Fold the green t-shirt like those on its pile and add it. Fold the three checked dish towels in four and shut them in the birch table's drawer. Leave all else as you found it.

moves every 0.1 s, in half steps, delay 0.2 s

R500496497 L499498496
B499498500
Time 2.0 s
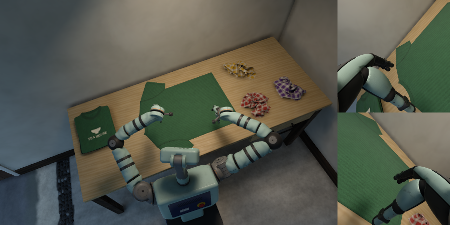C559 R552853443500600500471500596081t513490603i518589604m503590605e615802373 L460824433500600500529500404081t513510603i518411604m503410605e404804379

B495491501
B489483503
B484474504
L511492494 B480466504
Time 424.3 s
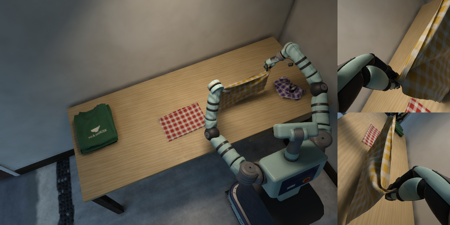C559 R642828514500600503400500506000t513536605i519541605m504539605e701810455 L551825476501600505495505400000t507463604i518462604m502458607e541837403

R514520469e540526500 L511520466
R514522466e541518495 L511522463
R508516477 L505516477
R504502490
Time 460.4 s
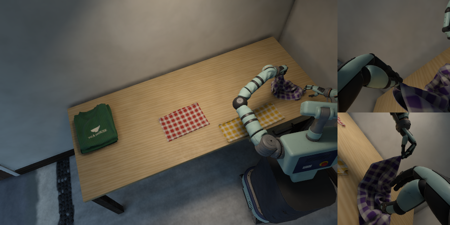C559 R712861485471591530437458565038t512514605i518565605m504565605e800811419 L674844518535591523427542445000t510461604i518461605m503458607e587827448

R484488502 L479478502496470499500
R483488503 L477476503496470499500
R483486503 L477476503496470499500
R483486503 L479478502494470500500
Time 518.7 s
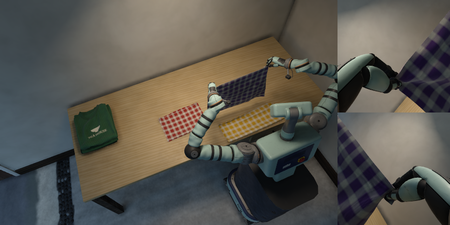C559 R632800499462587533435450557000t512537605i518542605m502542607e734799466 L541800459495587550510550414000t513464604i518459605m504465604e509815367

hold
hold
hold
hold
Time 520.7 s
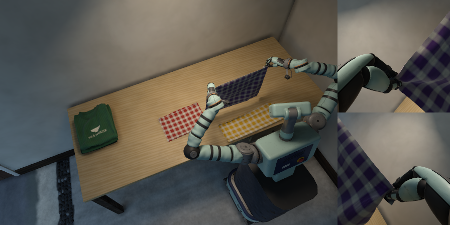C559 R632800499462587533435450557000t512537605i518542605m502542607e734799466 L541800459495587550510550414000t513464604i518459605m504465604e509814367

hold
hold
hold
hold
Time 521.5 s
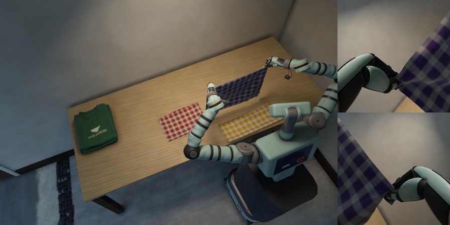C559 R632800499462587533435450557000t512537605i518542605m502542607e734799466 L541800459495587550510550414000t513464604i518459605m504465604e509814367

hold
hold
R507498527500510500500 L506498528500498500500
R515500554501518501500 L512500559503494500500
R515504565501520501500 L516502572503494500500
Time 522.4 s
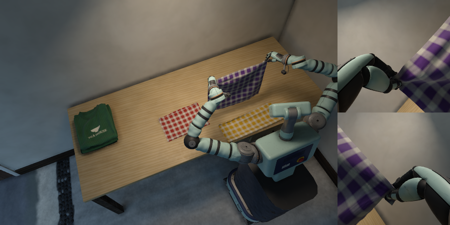C559 R635801514467586539445449567000t512537605i518542605m502542607e731801469 L543801476492586550513550415000t513464604i518459605m504465604e511817388

R496504547501522501500 L498504551504494501500
R490506547501518501500 L490506550504496501500
R483506545503510503500 L485506547
R481506545504504501500 L481506545503498500500
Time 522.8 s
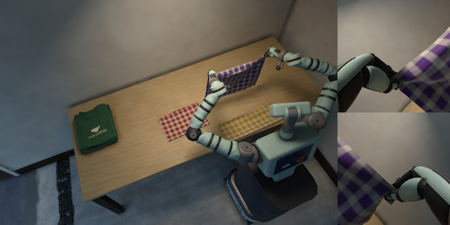C559 R635803526473585545457448574000t512537605i518542605m502542607e725801473 L543802488489585551517552417000t513464604i518459605m504465604e514819398

R481506545504502501500 L482506547506498500500
R482508547e468508519 L481508548
R482508547503500503500e469508517 L481510545504500501500
R483510543504500501500 L482510541
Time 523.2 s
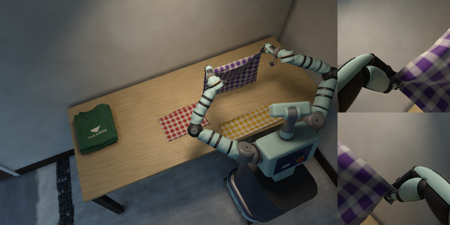C559 R631805537474584548460446574000t512537605i518542605m502542607e719803477 L539805499488584553518554418000t513464604i518459605m504465604e517823405

R483512537504500501500 L486510537504500501500
R489512528 L489512528
R493512518503500503500 L490514518
R496514507501500501500 L496516507
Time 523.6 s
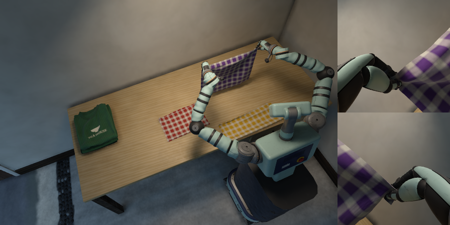C559 R626808546473583549461444573000t512537605i518542605m502542607e714805480 L535808509488583555517556419000t513464604i518459605m504465604e519825409

R500516500499502499500 L501516499500500500500
R503520494494502497500 L504520493496500499500
R504526490494500497500 L504526490493498499500
R504528487494500497500 L504528487493498499500
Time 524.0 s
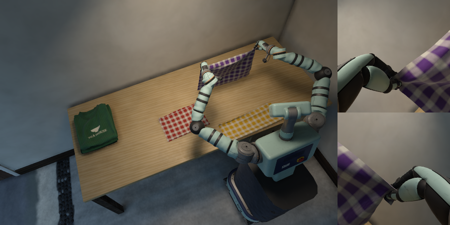C559 R626812548474583549461445573000t512537605i518542605m502542607e713807481 L534812511488583554517556419000t513464604i518459605m504465604e519828409

R506528486493500496500 L506526486493500499500
R507526484493500496500 L507524484493500499500
R507522482493500496500 L506522483491500497500
R507514482493500496500 L506516483491500497500
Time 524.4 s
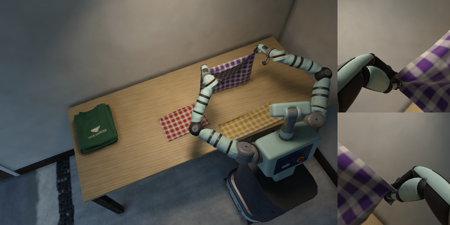C559 R627819546476586545459449576000t512537605i518542605m502542607e715809480 L535819508489586550518551416000t513464604i518459605m504465604e518830407

R507508482491500497500 L510510482493500499500
R508506480491500497500 L510506479493500499500
R510504476493500496500 L510504476490500499500
R510502473493500496500 L510502473490500499500
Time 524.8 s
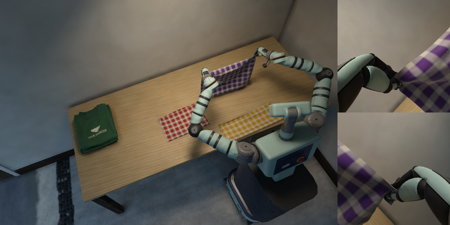C559 R628823542478589540458455579000t512537605i518542605m502542607e717808480 L537823505490589545519546413000t513464604i518459605m504465604e517830405

R511500474493500496500 L510500473491500497500
R507498482 L508498483
hold
hold
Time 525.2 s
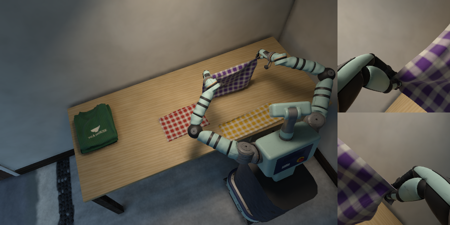C559 R630824537481592535457460581000t512537605i518542605m502542607e719807479 L539824500491592539519540410000t513464604i518459605m504465604e516828403

hold
L500496497
hold
L499494496
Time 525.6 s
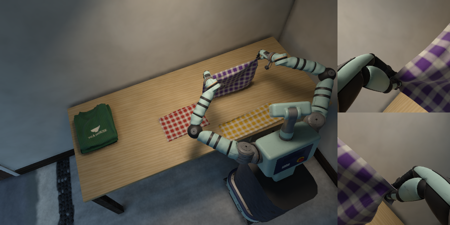C559 R630824537481592535457460581000t512537605i518542605m502542607e719807479 L539824500492592539519540410000t513464604i518459605m504465604e516828403

R500496497
hold
hold
hold
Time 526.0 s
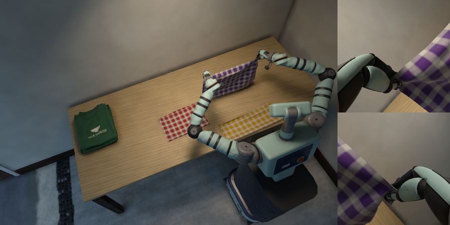C559 R630824537481592535457460581000t512537605i518542605m502542607e719807479 L538824499492592539519540410000t513464604i518459605m504465604e516828403

hold
R506498483496500499500 L507498484497500500500
R511500472493500496500 L511500472493500499500
R514500469493500496500 L512500467490500499500
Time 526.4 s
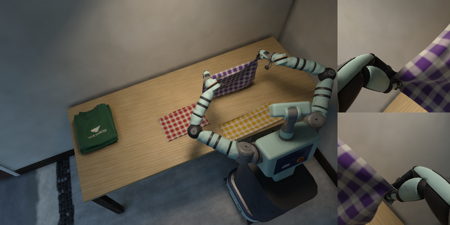C559 R630824536481592534456461581000t512537605i518542605m502542607e719807478 L539824498492592538519539410000t513464604i518459605m504465604e515828403

R514502469493500496500e504488493 L514500469490500499500
R513504470493500496500 L513502470493500499500
R511504472493500496500 L511504472493500499500
R510504473493500496500 L510506473491500497500
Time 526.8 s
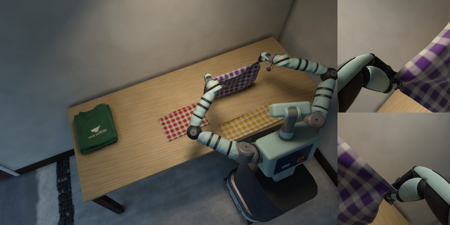C559 R633825530484594530455466583000t512537605i518542605m502542607e722805476 L541825492493594533520533408000t513463604i518459605m504465604e514826400

R510506476494500497500 L511508474493500499500
R511508474494500497500 L510508476494500500500
R511510474494500497500 L510508476493500499500
R508510474494500497500 L511510474494500497500
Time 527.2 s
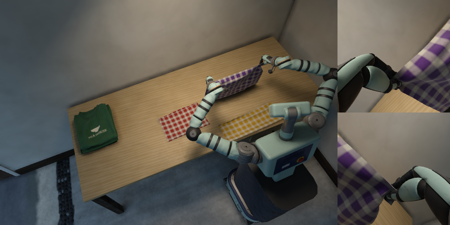C559 R635827524486596525455471584000t512537605i518542605m502542607e724804475 L543827487493596528520529406000t513463604i518459605m504465604e513825397

R510512476494500497500 L511512474494500497500
R510514476494500497500 L510514476493500499500
R510516476493500496500 L510516476494500500500
R510516476494500497500 L510516476494500500500
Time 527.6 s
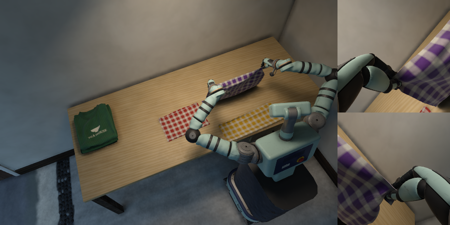C559 R637831519488597522454475585000t512537605i518542605m502542607e726804473 L546830482495597524520524405000t513463604i518459605m504465604e512824394

R510516476494500497500 L510516476493500499500
R510518476494500497500 L510518476494500497500
R510520476494500497500 L510520476496500499500
R510522476494500497500 L510522476494500500500
